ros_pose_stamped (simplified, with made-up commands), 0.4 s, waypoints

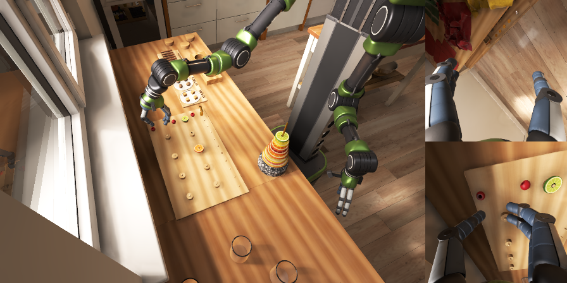R 794 -152 912, -1 4 -100, -97 24 2, 36, tips 0 -27 145, 12 26 146, -12 26 147. L 289 477 717, 31 34 -89, -76 -47 -45, 126, tips 0 75 145, 12 -74 147, -12 -74 147. Base. Camera 949 538 1640, -32 -52 -79, -85 53 0
right_pose: {position: {x: 0.7935, y: -0.1522, z: 0.9120}, orientation: {x: -0.616, y: 0.788, z: 0.020, w: 0.008}}
right_gripper: {position: 0.0360}
right_thumb: {thumb_x: 0.0000, thumb_y: -0.0273, thumb_z: 0.1453}
right_index: {index_x: 0.0115, index_y: 0.0258, index_z: 0.1465}
right_middle: {middle_x: -0.0115, middle_y: 0.0259, middle_z: 0.1467}
left_pose: {position: {x: 0.2891, y: 0.4771, z: 0.7173}, orientation: {x: -0.855, y: 0.462, z: -0.058, w: 0.229}}
left_gripper: {position: 0.1261}
left_thumb: {thumb_x: 0.0000, thumb_y: 0.0752, thumb_z: 0.1454}
left_index: {index_x: 0.0115, index_y: -0.0741, index_z: 0.1465}
left_middle: {middle_x: -0.0115, middle_y: -0.0741, middle_z: 0.1465}
base: {forward: 0.0000, left: 0.0000, turn_left: 0.000}

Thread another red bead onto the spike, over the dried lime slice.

right_pose: {position: {x: 0.8207, y: -0.1804, z: 0.8951}, orientation: {x: -0.598, y: 0.801, z: 0.016, w: 0.010}}
right_gripper: {position: 0.0362}
right_thumb: {thumb_x: 0.0000, thumb_y: -0.0273, thumb_z: 0.1452}
right_index: {index_x: 0.0115, index_y: 0.0259, index_z: 0.1464}
right_middle: {middle_x: -0.0115, middle_y: 0.0266, middle_z: 0.1463}
left_pose: {position: {x: 0.2890, y: 0.4772, z: 0.7173}, orientation: {x: -0.855, y: 0.462, z: -0.058, w: 0.229}}
base: {forward: 0.0000, left: -0.0001, turn_left: 0.000}
